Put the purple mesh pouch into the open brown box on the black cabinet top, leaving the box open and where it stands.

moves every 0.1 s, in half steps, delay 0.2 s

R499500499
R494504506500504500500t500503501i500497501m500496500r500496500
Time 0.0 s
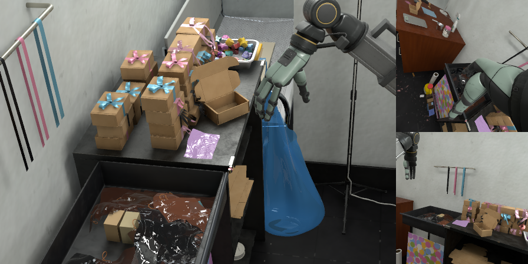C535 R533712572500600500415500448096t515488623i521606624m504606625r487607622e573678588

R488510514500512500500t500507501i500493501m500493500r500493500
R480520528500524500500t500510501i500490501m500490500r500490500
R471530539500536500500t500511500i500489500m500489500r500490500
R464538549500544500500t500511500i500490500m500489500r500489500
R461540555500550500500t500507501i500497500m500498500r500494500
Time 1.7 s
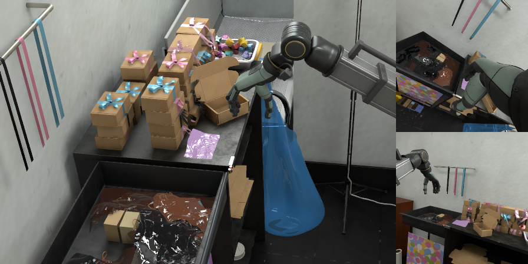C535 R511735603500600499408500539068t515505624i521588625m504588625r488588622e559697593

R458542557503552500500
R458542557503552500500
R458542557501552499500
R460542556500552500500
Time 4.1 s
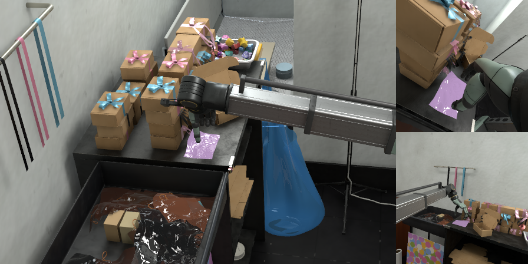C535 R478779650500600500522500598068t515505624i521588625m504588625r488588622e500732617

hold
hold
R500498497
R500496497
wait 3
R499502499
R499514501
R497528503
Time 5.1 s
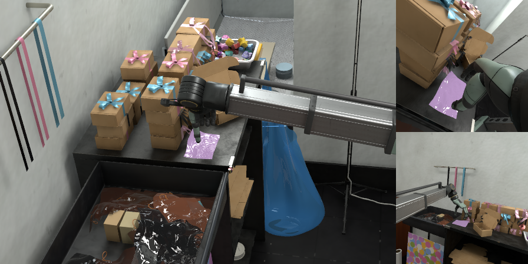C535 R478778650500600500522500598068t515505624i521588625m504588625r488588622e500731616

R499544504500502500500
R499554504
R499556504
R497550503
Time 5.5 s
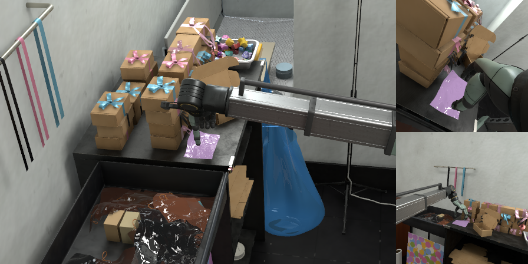C535 R478784650500600500522500597068t515505624i521588625m504588625r488588622e499736617

R499540501
R500526500
R501516499
hold
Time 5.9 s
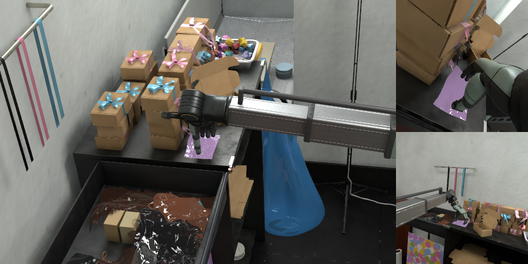C535 R477791651500600500523500597068t515505624i521588625m504587625r488588622e499743617

Rm500501501
hold
Rt500501500m499502501
Ri500499500
Rt500501501
Rm499502502
Rt501501501
hold
R499512499
hold
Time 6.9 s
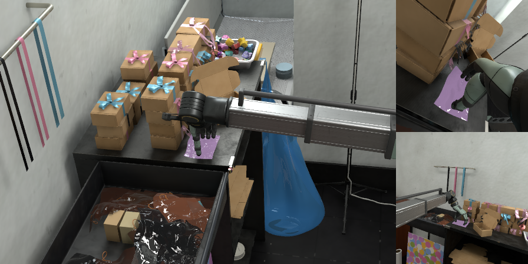C535 R477791651500600500522500597067t515505625i521588625m504588625r488588622e499743617

hold
Rt501501500m499503501
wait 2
R499508499i500496500m500497501r500497500
R499504499t500504499i500494500m500495500r500495500
Rt500504500
Ri500495500m500495500r500495500
Rt500505500i500495500m500495500r500495500
Ri500495500m500495500r500495500
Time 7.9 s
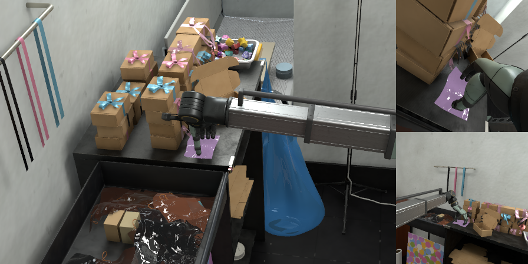C535 R477791651500600500522500597060t515508624i521582625m504584625r488583622e499743617

Ri500495500m500495500r500495500
Rt500505500i500495500m500496500r500495500
Rt500505500i500495500m500496500r500495500
Rt500505500m500496500r500495500
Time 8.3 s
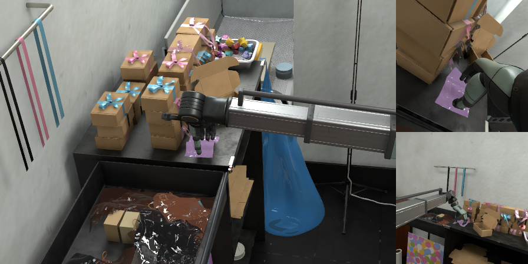C535 R477791651500600500523500597051t515512624i521577625m504579625r488577622e499743617

Rt500505500i500495500m500496500r500495500
Rt500505500m500496500r500495500
Rt500505500i500496500m500496500r500495500
Rt501505500i500496500m500496500r500495500
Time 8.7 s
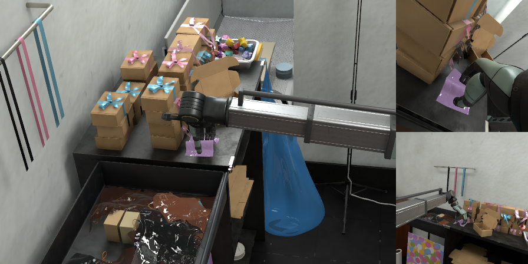C535 R477791651500600500523500597043t514516624i521573625m504575625r488572622e499742617

Rt501505500i500496500m500496500r500495500
Rt501505500i500496500m500496500r500495500
Rt500505500i500496500m500496500r500495500
Rt500505500i500496500m500496500r500495500
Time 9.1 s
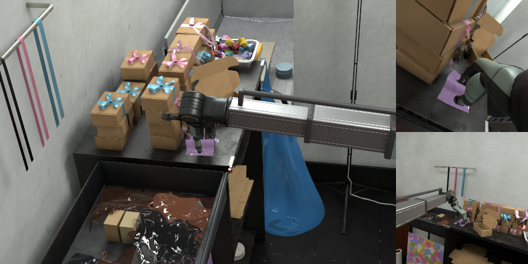C535 R477791651500600500523500597033t515521624i521569625m504569625r488565622e499742617

Rt500505500i500496500m500496500r500495500
R500504500t500505500i500496500m500496500r500495500
Rt500505500i500496500m500496500r500495500
Rt500506500i500496500m500496500r500495500
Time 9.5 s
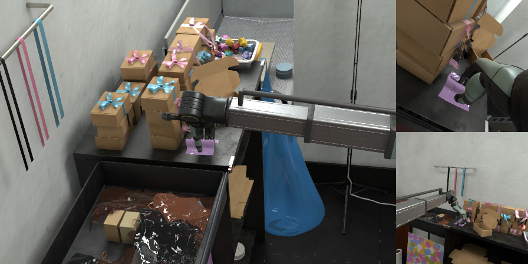C535 R477791651499600500523501597025t515524624i521564625m504565625r488559622e499742617

Rt500506500i500496500m500496501r500495500
Rt500506500i500496501m500496501r500494500
Rt500506500i500496500m500496500r500494500
R500502500t500506500i500495500m500495500r500494500
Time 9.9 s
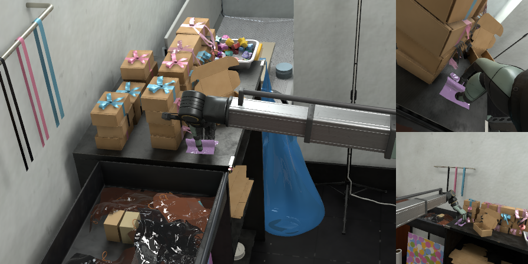C535 R477791651499600500523501597014t515530625i521559625m504560625r488553622e499742618

R501486501501496499500t500506500i500494500m500495500
R503464506503494500500t500506500i500495500m500495500
R507430513506488500500t500506500i500494500m500495500
R511402520506484500500t500506500i500494499m500495500
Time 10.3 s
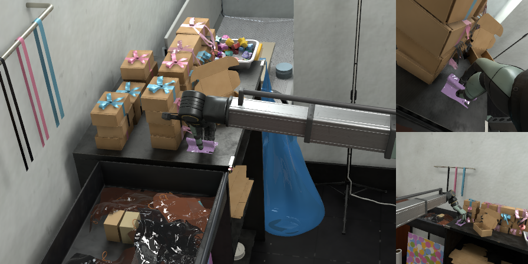C535 R478789651500600500521500598002t515536625i521553626m504554626r488547622e500741618

R518388536507480502500t500507500i500494499m500495500
R525390551507476502500t500509499m500495499
R529412561510470502500t501514496i499492497m500496498
R532438564513462502500t504531486i498482492m501491495
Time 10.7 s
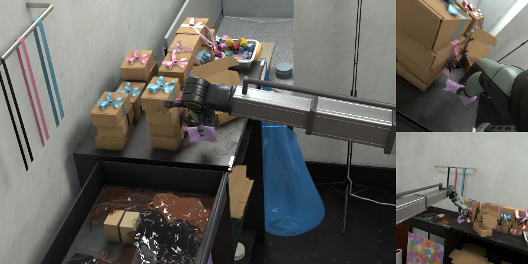C535 R479776655499600503513497599000t514538626i521552626m504551626r488547622e505728620

R534466567514458503500t507544474i497473486m502486491
R537482573516454502500t508547471i497470484m502485491
R541494580516454502500
R542500587516454502500
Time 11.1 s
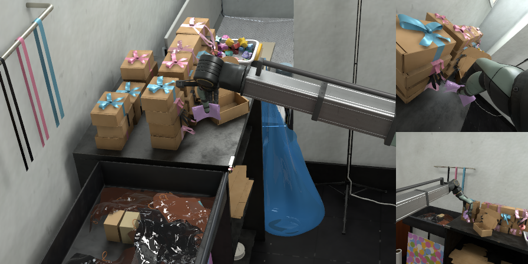C535 R485766667497599509490490599000t513541625i521552626m503550626r488547622e516723628

R544504588515456504500
R544506588515458504500
R541506580513462504500
R534506570511466503500
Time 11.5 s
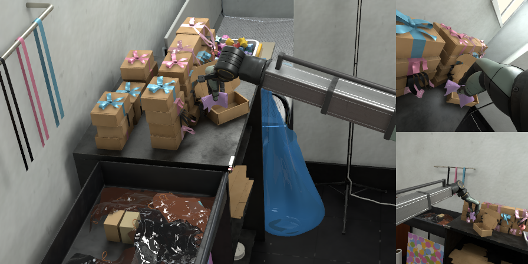C535 R491766680493599515469483594000t514541625i521552626m504551626r488547622e531726639

R529504556510472502500
R522502543507478502500
R514500526
hold
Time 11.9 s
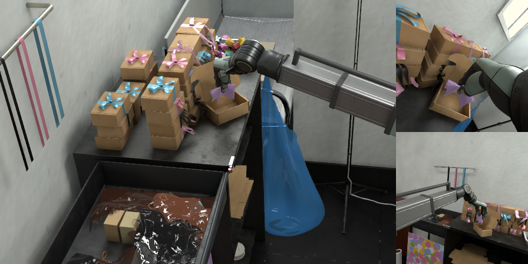C535 R496767691489597520452477585000t513541625i521551626m504551626r488547622e541729648

R500498503501498501500
hold
hold
hold
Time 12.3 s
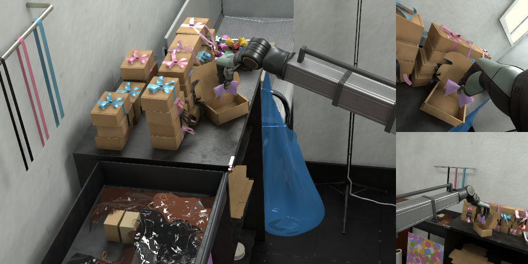C535 R497767694487597521449476583000t513541625i521551626m504551626r488547622e542729650

R500516497
R500532497
R501550496
R500558497
R500562497
